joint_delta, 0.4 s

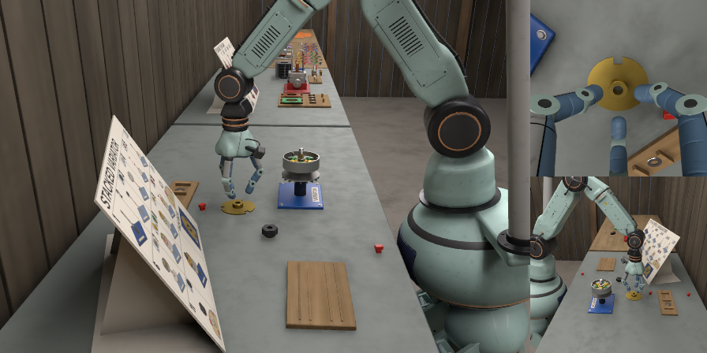R joints 9 19 110 3 40 -22, 426 -71 49, 0 0 -100, 98 20 0, 38, tips 0 -27 147, 24 13 146, -23 13 147. Torso joints 192. Base. Camera 306 1012 512, 5 -93 -37, -100 -5 0

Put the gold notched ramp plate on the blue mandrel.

R499534508502458499501t500500499i500500500m500500500
